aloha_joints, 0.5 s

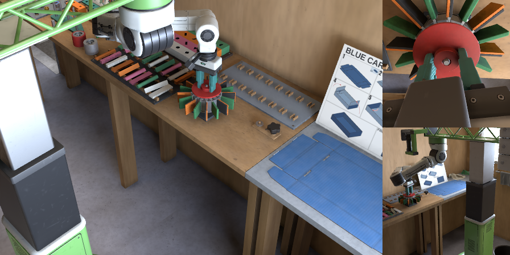R joints -79 70 104 121 -66 -90 -58, 643 79 103, 0 0 -100, 22 -98 0, 39. Torso joints 539. Base. Camera -415 -911 1161, 53 54 -65, 70 -71 -1
[-1.383, 1.218, 1.808, 2.118, -1.147, -1.563, -1.004, 0.41, 0.539, 0.000, 0.000, 0.000]

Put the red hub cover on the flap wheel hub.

[-1.386, 1.201, 1.831, 2.101, -1.122, -1.547, -0.994, 0.55, 0.540, 0.000, 0.000, 0.000]
